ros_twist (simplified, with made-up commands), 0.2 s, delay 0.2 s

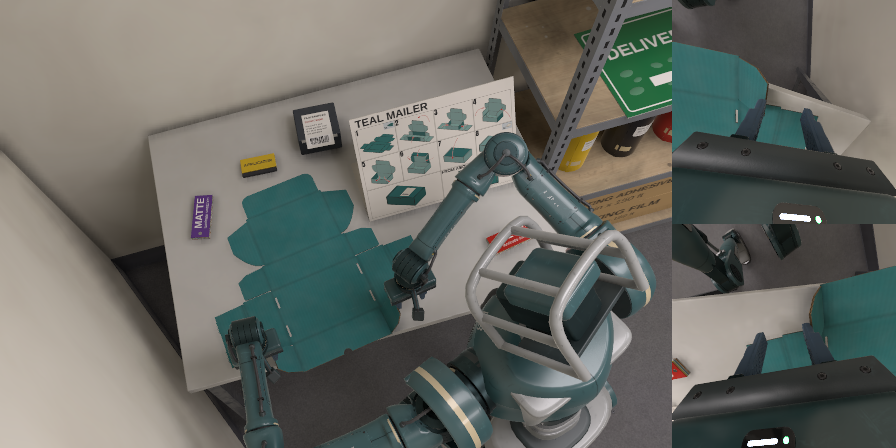R 316 66 870, -1 -2 -100, 25 97 -2, 50. L 415 432 871, 1 3 -100, 27 96 3, 50. Base. Camera -62 430 2324, 40 -21 -89, -60 -80 -8

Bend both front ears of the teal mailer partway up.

right_twist: {linear: {x: 0.000, y: 0.000, z: 0.000}, angular: {x: 0.00, y: 0.00, z: 0.00}}
right_gripper: {position: 0.051}
left_twist: {linear: {x: 0.000, y: 0.000, z: 0.000}, angular: {x: 0.00, y: 0.00, z: 0.00}}
left_gripper: {position: 0.050}
cmd_vel: {linear: {x: 0.000, y: 0.000}, angular: {z: 0.00}}
